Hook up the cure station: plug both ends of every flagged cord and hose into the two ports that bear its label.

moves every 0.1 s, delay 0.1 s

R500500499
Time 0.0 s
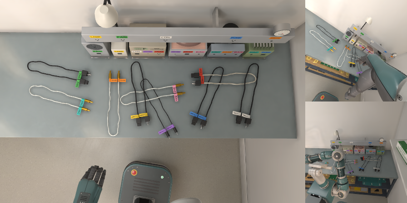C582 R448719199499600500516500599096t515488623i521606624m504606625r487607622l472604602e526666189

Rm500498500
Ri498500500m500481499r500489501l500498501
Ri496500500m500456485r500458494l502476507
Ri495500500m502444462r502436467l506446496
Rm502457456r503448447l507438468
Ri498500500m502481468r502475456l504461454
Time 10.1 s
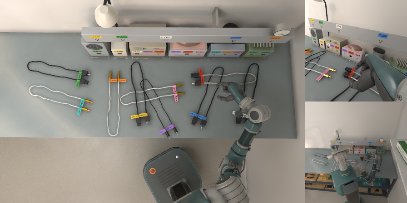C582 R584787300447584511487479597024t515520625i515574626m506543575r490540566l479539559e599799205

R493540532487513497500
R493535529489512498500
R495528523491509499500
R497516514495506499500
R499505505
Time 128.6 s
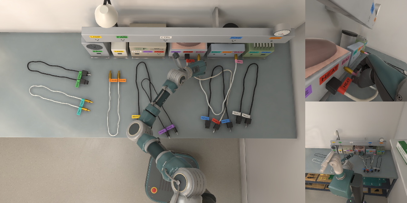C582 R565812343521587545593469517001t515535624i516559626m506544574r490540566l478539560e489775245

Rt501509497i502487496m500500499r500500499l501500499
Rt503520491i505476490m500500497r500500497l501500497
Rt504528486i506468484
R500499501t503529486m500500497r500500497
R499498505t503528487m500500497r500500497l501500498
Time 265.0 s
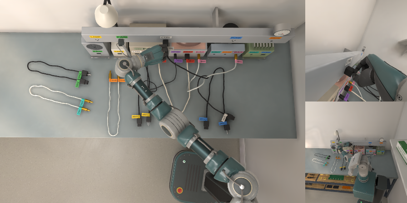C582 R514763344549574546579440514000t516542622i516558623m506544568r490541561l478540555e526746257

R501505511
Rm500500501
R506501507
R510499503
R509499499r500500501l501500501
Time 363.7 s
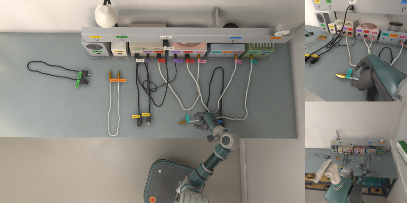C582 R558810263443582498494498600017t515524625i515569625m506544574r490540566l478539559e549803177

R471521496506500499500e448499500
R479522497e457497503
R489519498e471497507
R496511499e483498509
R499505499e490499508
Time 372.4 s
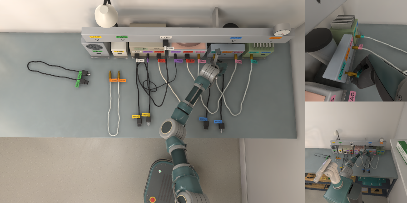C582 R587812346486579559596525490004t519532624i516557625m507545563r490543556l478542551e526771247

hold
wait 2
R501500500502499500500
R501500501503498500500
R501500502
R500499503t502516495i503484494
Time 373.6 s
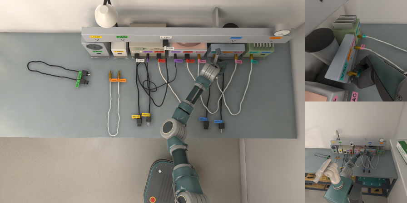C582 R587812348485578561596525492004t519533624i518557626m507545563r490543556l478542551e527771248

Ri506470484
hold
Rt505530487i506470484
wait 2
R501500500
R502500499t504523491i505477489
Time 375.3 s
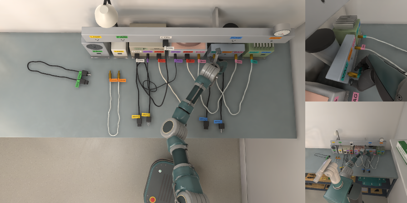C582 R587812349485578561596525492019t516523624i515568626m507545567r490541559l478540554e528771248

Rt499501500m499499504l500501503
R500499499500500499500m499501504r500499505l500500503
R499499499498497493500m500500502r500500502
R498498499495495487500m500500502r500500501
R498498498494495484500l500500501
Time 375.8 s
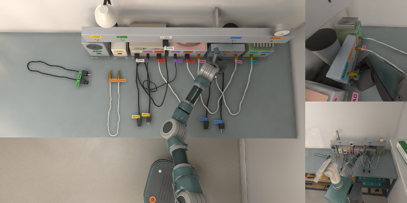C582 R587812348488580559598518494017t515524624i515569626m506543573r490540566l478540558e528772247

R498497499495495483500m500501501
R498498499495495482500
R498498499496495482500
R497499498496495482500
R497500498496495482500l501499501
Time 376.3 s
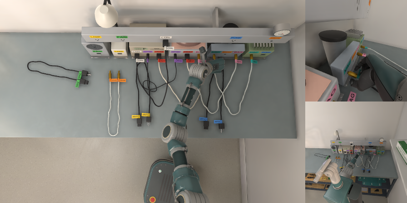C582 R587811348511585551599485503017t515524624i515569626m506544574r490540566l478540559e529776243

R498499498497496482500
R498499496497497482500
R497499493497497481500
R497499490498497481500t500503500i500497500
R497500489499497483500t500506499i501493499
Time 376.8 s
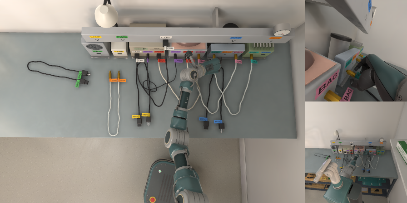C582 R586811346537580547587453512017t515524624i515569626m506544574r490540566l479539560e532782238

R498499490500498485500t500502500i500498500
R499499494500499491500t500501500
R500500497
hold
hold
R500501499
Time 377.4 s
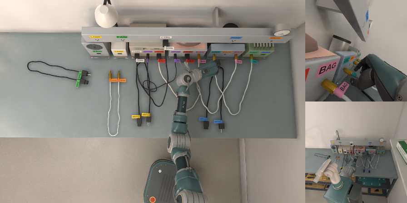C582 R586811343549573547577438514013t515527624i515566626m506544574r490540566l479539560e534787233

R499502499t500503500i500496500
R499502499t500505500i500494500
Ri501494500
Rt500504500i501493500
Rt500504500i501493500
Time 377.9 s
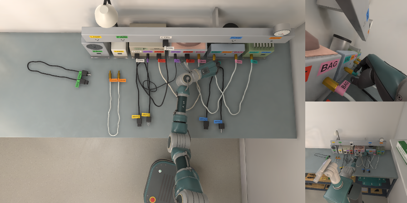C582 R586812344549573547578439514006t515531624i516561626m506544574r490540566l479539560e534787233

Rt500504500i500495500
Rt500504500i500499499
Rt500505500
Rt501510497i503485495m500500499r500500499l500500499
Rt502520492i505473490m500500497r500500497l500500497
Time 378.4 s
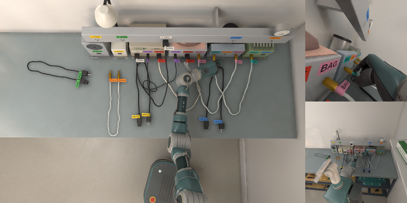C582 R586812344549573547578439514000t515536625i516558626m506544574r490540566l479539560e534787233

Rt502521491i505472488l501500497
R499498502t501517493i504478491m500500497r500500497
R498498506t502521491i505475489m500500497r500500497l501501497
R497499509t502524489i505473487m500500497
R497500510t504528488i506470485m500500497r500500497
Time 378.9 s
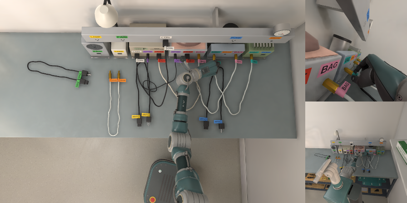C582 R586812344550573546578439514000t514536624i516555626m507544570r490540562l479539555e535786234

R497500512t505530486i507467483m500500497r500500497l500500498
R496501513m500500497l500500498
R496502513m500500497r500501497l500500498
R495503512t505528487m500500497l500501498
R495503512
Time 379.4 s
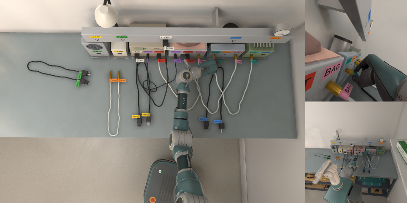C582 R586812346551573546578438513000t513538623i516557627m507544565r490541558l479540552e536782238

R494504512
R493505512m500501499r499501499l500501499
R494504512
R498501508
R501498503r500502499
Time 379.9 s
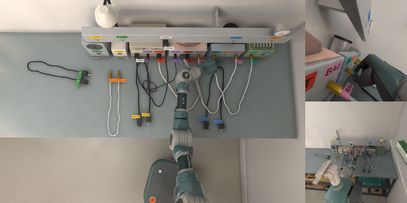C582 R586812346551573546578438512000t513539623i516558627m507545563r490542556l478542551e536782239

R501498503
hold
hold
R499499501
R499499498500498501500
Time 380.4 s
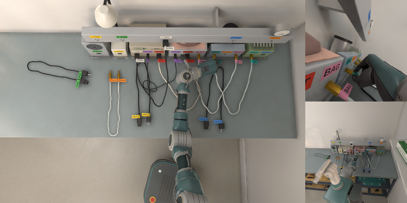C582 R586812346550573546578439513000t513538623i516557627m507545563r490543555l478542550e535784237

R500499499499499508500
R501498501498499515500
R502497501497499518500e487490510
R503497501496499519500
R503498501496500519500
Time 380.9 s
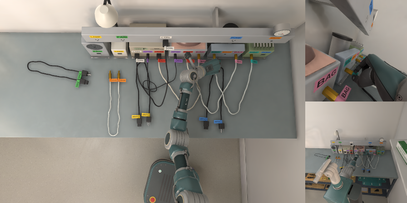C582 R586811345533583544589457516000t514537624i516556627m507545563r490543555l478542550e531783237

R503498501496500519500
R503498501497499519500
R503498500497499518500t503523491i505475489
R502498500498499511500t501508497i502491497
Rt500500499i500501500
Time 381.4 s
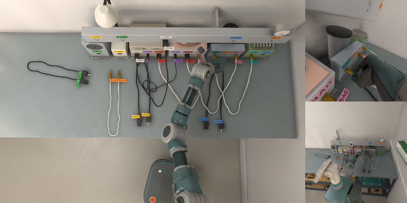C582 R587811346503592539598489518000t514536624i516556626m507545563r490543555l478542550e529775244

R500499500500500501500t500499500i500502500
Rt500499500i499502500
Rt501499500i500502500
R500499499t500496500i499507500m500500502r500499501l500499501
Rt501491500i499511498m500501504r500499502l501497503
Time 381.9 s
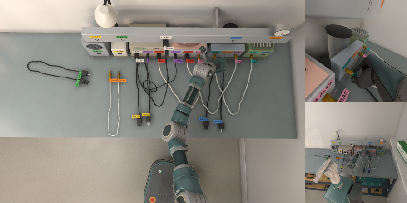C582 R587811346503592538598490518004t514533624i515560627m507545563r490543556l478541551e529775245

Rt501493500i499511498m500499506r500498506l500499504
Rt501497500i500505499m500499504r500499504l500499504
R501497497t500499500m500497505r500498507l500500506
R501487491503500501500t500494501i500504501m500499504r500499505
R501477483505499502500t500493500i500505500m500499504r500499505l501500504
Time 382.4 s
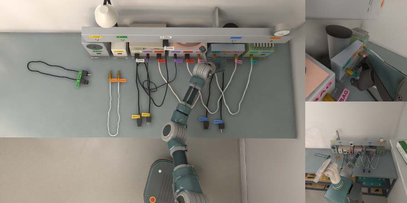C582 R587810346502592539598490518015t515526624i515569625m507543570r490540563l478539557e528775244

R501473474509496504500i500504500r500500502
R502473470511492505500m499501502
R502479474508487504500
R502486481504483502500
R501490484502481501500
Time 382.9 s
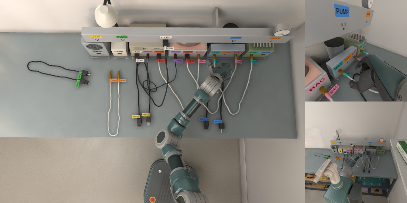C582 R587797334489585551595493531024t515520624i515574625m506544574r490540566l479539560e521782236

R501491485501481501500
R500493485501481501500
R500493485501480501500
R500493485500480501500
R500493485500481501500
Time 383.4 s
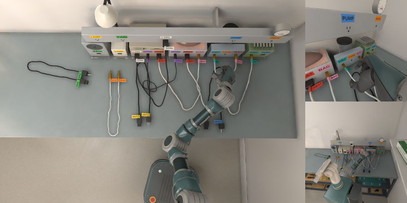C582 R586793326471584545578493563024t515520624i515574625m506544574r490540566l479539560e530788231

R499494486500481501500
R499495486501481501500
R500495486500481502500
R499496486500481502500
R499496486500481501500
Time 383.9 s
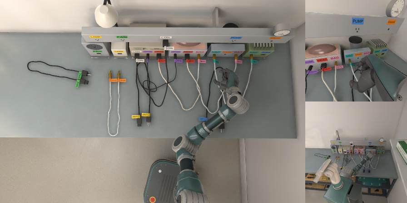C582 R586791318455583532551495586024t515520624i515574625m506544574r490540566l479539560e542789229

R499497486500481501500
R499496486500481501500
R498497486500481502500
R498498487499481502500
R497498487499481501500e525495499
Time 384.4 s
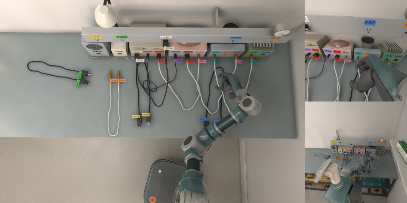C582 R585789310445582514518495598024t515520624i515574625m506544574r490540566l479539560e553788229

R497499487500481501500e531497492
R498500486500482501500e535496487
R498500486499482501500e536493487
R497500487499481501500e535491489
R496501487500481501500e533489490
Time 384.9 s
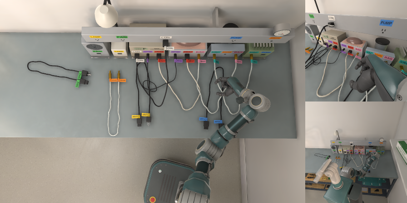C582 R583789303442581493483497599024t515520624i515574625m506544574r490540566l479539560e569785225

R496502487500481501500e531487491
R496503487499481501500e530485493
R496503487499481501500e528483495
R496503487499481501500e525482496
R495504486499481500500e523481498
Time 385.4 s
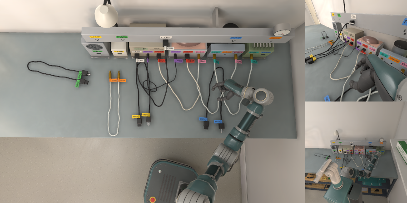C582 R582791295448580472449497586024t515520624i515574625m506544574r490540566l479539560e586779219

R495505486499482500500e520480500
R495506487499482501500e518479502
R495507487499481501500e516479505
R495508486499481500500e513480506
R494508486499481500500e511480507
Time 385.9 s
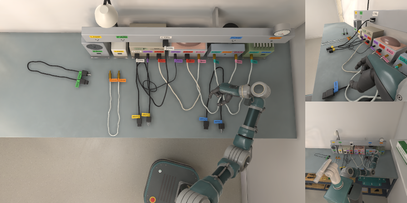C582 R581794287460579454423498563024t515520624i515574625m506544574r490540566l479539560e597769219

R494509486499481500500e505484510
R495510486499481500500e498491512
R494512486499481500500e497492512
R494515485499482500500e499491510
R495516486500482500500e497493510
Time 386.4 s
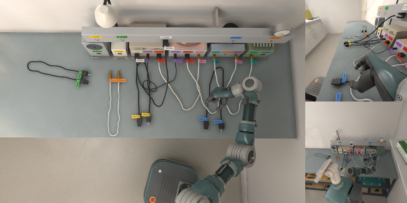C582 R579800280479578441405499532024t515520624i515574625m506544574r490540566l479539560e599762222

R495515488500485500500e497494510
R495512491499489499500e499493509
R497506494500494499500e500494507
R498501497500498500500
hold
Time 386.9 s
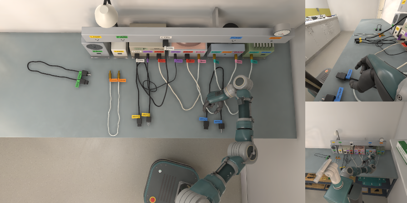C582 R578807275492578438401500512024t515520624i515574625m506544574r490540566l479539560e600759225

hold
hold
hold
R498499500
R497499500
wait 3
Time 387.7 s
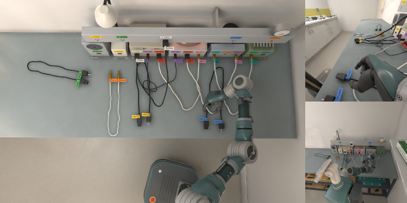C582 R578806275492578437401500512024t515520624i515574625m506544574r490540566l479539560e600759225

R498506489
R497512479499501501500
R496519471499502501500
R495523470499502501500
R496522478
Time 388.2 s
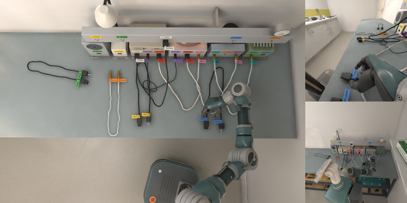C582 R577813266490577437401499514024t515520624i515574625m506544574r490540566l479539560e602763218

R497518488
R498511496
R499505499
hold
hold
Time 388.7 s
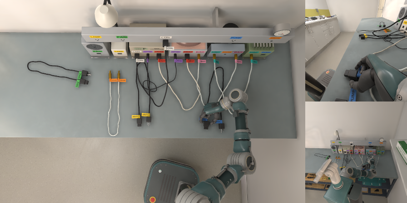C582 R576820262489576436401498515024t515520624i515574625m506544574r490540566l479539560e601767213

Rt501502500i500498500
R499499499t501505500i500495500
Rt500504500
Rt500504500i500495500
Rt500503500i500495500
Ri500495500
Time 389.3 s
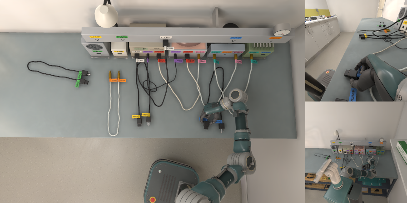C582 R576820262489576436401498515017t515524624i515569625m506544574r490540566l479539560e601767213

Rt500503500i500495500
Rt500503500i500495500
Rt499500500i499500500
Rt501511497i502488496m500500499r500500499l500500499
Rt502524492i504476490m500500497r500500497l500500497
